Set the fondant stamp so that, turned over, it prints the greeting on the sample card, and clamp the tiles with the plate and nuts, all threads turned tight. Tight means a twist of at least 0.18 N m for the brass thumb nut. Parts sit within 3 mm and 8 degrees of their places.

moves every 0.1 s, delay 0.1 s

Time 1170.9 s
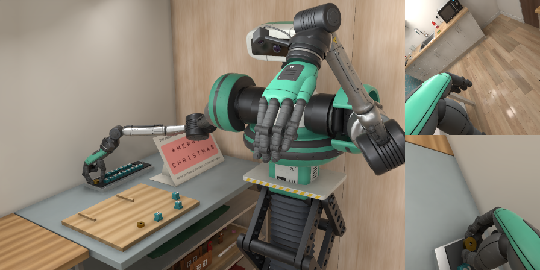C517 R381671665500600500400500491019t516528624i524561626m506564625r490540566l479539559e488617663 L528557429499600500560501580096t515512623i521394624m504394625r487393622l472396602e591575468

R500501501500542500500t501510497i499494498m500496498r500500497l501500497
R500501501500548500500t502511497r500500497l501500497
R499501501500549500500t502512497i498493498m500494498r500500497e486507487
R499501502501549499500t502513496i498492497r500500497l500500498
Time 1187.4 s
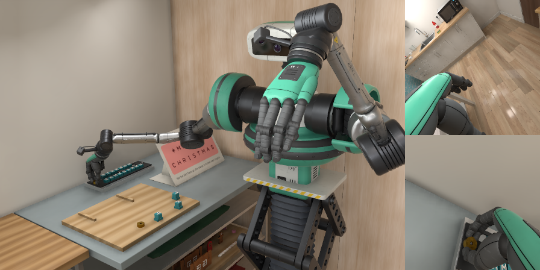C517 R380671665500600499441501580018t516531624i523563624m506565624r490542556l478542551e482623655 L528557428499600500560501580096t515512623i521394624m504394625r487393622l472396602e591575468

R499501502501549499500
R499501503501547499500
R500501502501543499500t501514496
R501501501500540499500e462472465
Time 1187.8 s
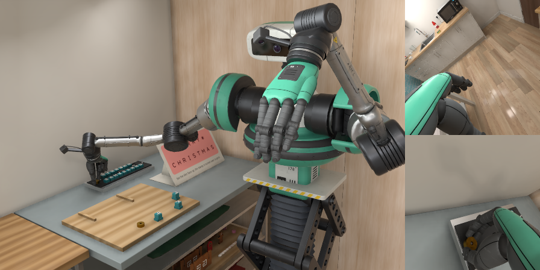C517 R380671666499600500502500600017t516531624i523563624m506565624r490543556l478542551e468620644 L528557429499600500560501580096t515512623i521394624m504394625r487393622l472396602e591575468

R501500502500529499500t501507498m500498499
R502500503500515499500t500499500i500499500m500499500
Rt499498500i500501500m500501500
Rt500499500i500502500m500502500
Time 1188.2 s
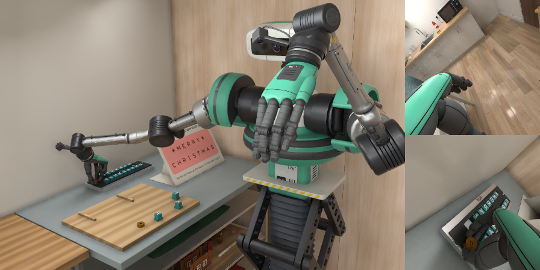C517 R380671666500600500535500594020t516529624i523563624m506565624r490543556l478542551e456612633 L528557429500600500560500580096t515512623i521394624m504394625r487393622l472396602e591575468

Rt500499500i500503500
Rm500501500
Rm500499500
Rt499501499m500499500
Rt499502499i500501500
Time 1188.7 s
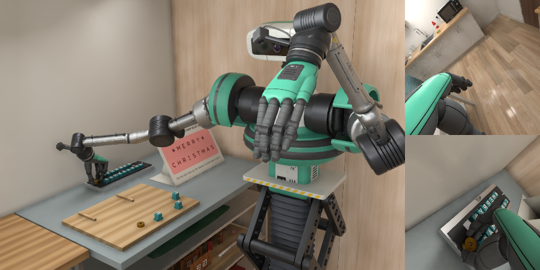C517 R381671667500600500535500594024t516527624i523565624m506566624r490543556l478542551e456612633 L528557429499600500560501580096t515512623i521394624m504394625r487393622l472396602e591575468

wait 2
R499500499499486500500
R499500500499472500500e527525527
R500500502500463500500
R500500502500459501500e538524531
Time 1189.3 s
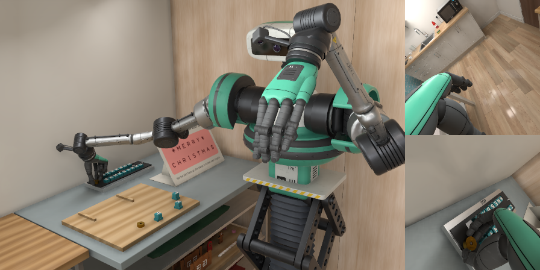C517 R380671666500600500518500598023t516528623i523566624m506566624r490543556l478542551e461616638 L528557429500600500560500580096t515512623i521394624m504394625r487393622l472396602e591575468

R500500501500454501500i500501501
R501500501500451500500t499501500i500500501
R500500500499450500500
R500500500499451501500i500499500
